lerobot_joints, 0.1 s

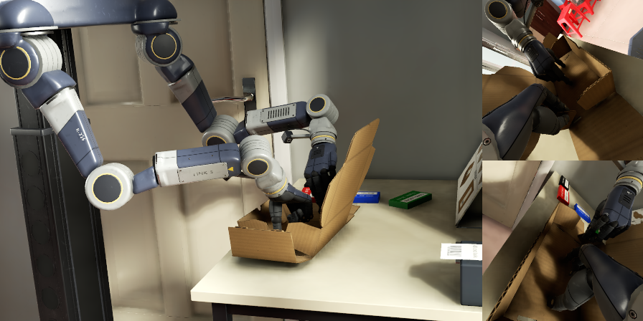R joints -19 33 -16 62 37 -69 -61, 476 110 17, 9 0 -100, 4 100 0, 51, tips 16 2 124, 15 93 125, 6 44 74, -10 40 66, -21 39 60. L joints 53 34 -47 76 62 -87 -95, 500 255 56, 26 2 -97, -7 100 0, 0, tips 16 -43 123, 22 -59 128, 3 -55 125, -10 -40 66, -22 -39 60. Torso joints 588. Base. Camera 1125 -1115 498, -52 83 -21, 85 51 -7
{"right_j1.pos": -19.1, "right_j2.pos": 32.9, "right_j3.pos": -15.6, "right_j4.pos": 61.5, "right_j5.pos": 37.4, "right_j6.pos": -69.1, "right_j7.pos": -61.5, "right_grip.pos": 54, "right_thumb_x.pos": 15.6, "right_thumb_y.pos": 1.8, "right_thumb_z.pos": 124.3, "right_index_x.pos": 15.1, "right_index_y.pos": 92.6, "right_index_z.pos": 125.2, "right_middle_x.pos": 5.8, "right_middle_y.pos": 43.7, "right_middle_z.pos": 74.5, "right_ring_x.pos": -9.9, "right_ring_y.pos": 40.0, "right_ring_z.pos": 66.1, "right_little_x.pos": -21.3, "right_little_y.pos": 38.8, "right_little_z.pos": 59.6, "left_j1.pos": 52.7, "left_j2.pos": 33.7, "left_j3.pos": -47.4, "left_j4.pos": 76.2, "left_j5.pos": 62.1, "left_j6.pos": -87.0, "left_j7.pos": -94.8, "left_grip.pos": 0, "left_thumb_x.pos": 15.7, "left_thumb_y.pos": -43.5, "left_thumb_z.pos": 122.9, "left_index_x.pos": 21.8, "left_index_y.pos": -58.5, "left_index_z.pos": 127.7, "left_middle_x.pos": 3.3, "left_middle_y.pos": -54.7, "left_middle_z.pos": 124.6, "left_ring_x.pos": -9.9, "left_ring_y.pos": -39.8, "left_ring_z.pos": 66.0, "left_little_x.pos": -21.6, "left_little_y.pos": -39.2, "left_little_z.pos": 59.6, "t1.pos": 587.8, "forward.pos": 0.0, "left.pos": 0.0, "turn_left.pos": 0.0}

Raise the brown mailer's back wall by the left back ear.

{"right_j1.pos": -19.0, "right_j2.pos": 32.5, "right_j3.pos": -15.4, "right_j4.pos": 59.1, "right_j5.pos": 38.1, "right_j6.pos": -67.6, "right_j7.pos": -63.5, "right_grip.pos": 38, "right_thumb_x.pos": 13.0, "right_thumb_y.pos": 10.1, "right_thumb_z.pos": 124.9, "right_index_x.pos": 15.3, "right_index_y.pos": 86.4, "right_index_z.pos": 126.0, "right_middle_x.pos": 5.8, "right_middle_y.pos": 43.0, "right_middle_z.pos": 74.5, "right_ring_x.pos": -10.1, "right_ring_y.pos": 40.0, "right_ring_z.pos": 66.7, "right_little_x.pos": -20.5, "right_little_y.pos": 38.9, "right_little_z.pos": 59.6, "left_j1.pos": 52.9, "left_j2.pos": 33.0, "left_j3.pos": -47.7, "left_j4.pos": 75.1, "left_j5.pos": 61.5, "left_j6.pos": -86.6, "left_j7.pos": -95.5, "left_grip.pos": 0, "left_thumb_x.pos": 19.4, "left_thumb_y.pos": -60.0, "left_thumb_z.pos": 115.6, "left_index_x.pos": 21.7, "left_index_y.pos": -62.2, "left_index_z.pos": 127.9, "left_middle_x.pos": 4.5, "left_middle_y.pos": -41.5, "left_middle_z.pos": 118.6, "left_ring_x.pos": -9.8, "left_ring_y.pos": -39.9, "left_ring_z.pos": 66.6, "left_little_x.pos": -21.1, "left_little_y.pos": -39.2, "left_little_z.pos": 60.4, "t1.pos": 586.5, "forward.pos": 0.0, "left.pos": 0.0, "turn_left.pos": 0.0}
